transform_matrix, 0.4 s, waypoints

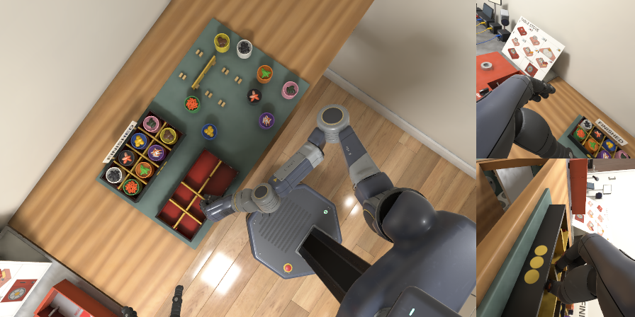R 480 57 43, 72 3 -69, 5 99 9, 0, tips 15 38 125, 16 56 126, 6 45 63, -10 43 56, -22 42 51. L 436 246 412, 66 -45 -60, -53 -84 4, 96, tips 15 12 123, 21 -106 124, 4 -106 125, -13 -107 122, -28 -104 102. Camera 450 -70 1060, 2 -5 -100, -82 -57 1
right matrix: -0.689 0.045 0.723 0.480 0.099 0.995 0.032 0.057 -0.718 0.094 -0.690 0.043; gripper: 0.000; thumb: 0.015 0.038 0.125; index: 0.016 0.056 0.126; middle: 0.006 0.045 0.063; ring: -0.010 0.043 0.056; little: -0.022 0.042 0.051
left matrix: 0.524 -0.534 0.663 0.436 -0.292 -0.844 -0.449 0.246 0.800 0.042 -0.599 0.412; gripper: 0.096; thumb: 0.015 0.012 0.123; index: 0.021 -0.106 0.124; middle: 0.004 -0.106 0.125; ring: -0.013 -0.107 0.122; little: -0.028 -0.104 0.102

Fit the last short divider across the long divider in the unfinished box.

right matrix: -0.683 0.135 0.718 0.495 0.168 0.985 -0.025 0.039 -0.711 0.104 -0.695 0.084; gripper: 0.011; thumb: 0.015 0.029 0.125; index: 0.015 0.065 0.126; middle: 0.006 0.044 0.067; ring: -0.010 0.040 0.061; little: -0.021 0.040 0.054
left matrix: 0.525 -0.533 0.664 0.435 -0.291 -0.845 -0.448 0.247 0.800 0.042 -0.599 0.411
